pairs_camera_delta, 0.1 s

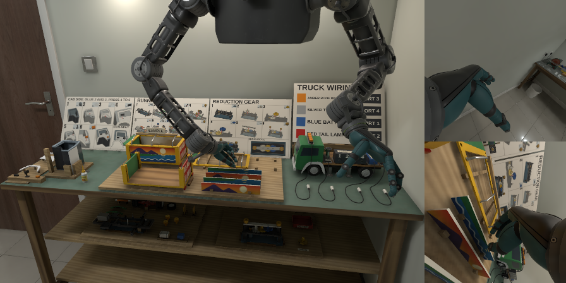R 89 93 1322, 73 65 20, 12 -41 90, 20, tips 15 29 125, 24 65 126, 6 64 125, -10 40 66. L 365 94 732, -43 85 -30, -85 -27 44, 96, tips 15 12 123, 21 -106 124, 4 -106 125, -13 -107 122. Base. Camera 642, -3 -93 -36

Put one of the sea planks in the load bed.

R: position x=-1 y=+2 z=+0 rotation rx=+0.0 ry=+0.1 rz=+0.1 thumb thumb_x=+0 thumb_y=-1 thumb_z=+0 index index_x=+0 index_y=+0 index_z=+0 middle middle_x=+0 middle_y=+0 middle_z=+0 ring ring_x=+0 ring_y=+0 ring_z=+0 | L: position x=+0 y=+0 z=+0 rotation rx=+0.0 ry=+0.0 rz=+0.1 | base forward=+0 left=+0 turn_left=+0.0
